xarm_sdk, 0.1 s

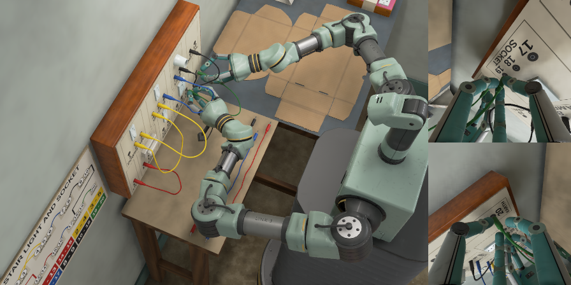R 626 -204 202, 84 47 -27, -54 73 -42, 25, tips 0 -21 147, 18 10 147, -18 10 147. L 627 -123 201, 86 -48 -18, 52 80 29, 7, tips 0 15 148, 8 -5 144, -9 -5 144. Base. Camera 155 766 1660, 20 -45 -87, -91 -41 0
right.set_servo_cartesian([626.4, -204.4, 201.9, -122.3, 60.0, -89.5])
right.set_gripper_position(150)
right.move_thumb(0.0, -20.7, 146.6)
right.move_index(17.7, 9.9, 146.5)
right.move_middle(-17.8, 10.2, 146.7)
left.set_servo_cartesian([626.9, -122.5, 201.3, 121.5, 69.8, 90.5])
left.set_gripper_position(42)
left.move_thumb(0.0, 14.7, 147.9)
left.move_index(8.4, -4.8, 143.9)
left.move_middle(-9.0, -4.8, 143.7)
base.move(0.0, 0.0, 0.0)

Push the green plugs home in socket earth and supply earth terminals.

right.set_servo_cartesian([626.5, -205.0, 201.7, -122.3, 60.0, -89.5])
right.set_gripper_position(151)
right.move_thumb(0.0, -20.8, 146.6)
right.move_index(17.1, 9.7, 146.1)
right.move_middle(-18.1, 10.4, 146.8)
left.set_servo_cartesian([626.3, -124.6, 200.5, 122.0, 69.8, 90.7])
left.set_gripper_position(0)
left.move_thumb(0.0, -1.2, 140.0)
left.move_index(-7.1, 1.6, 133.9)
left.move_middle(5.8, 1.7, 134.3)
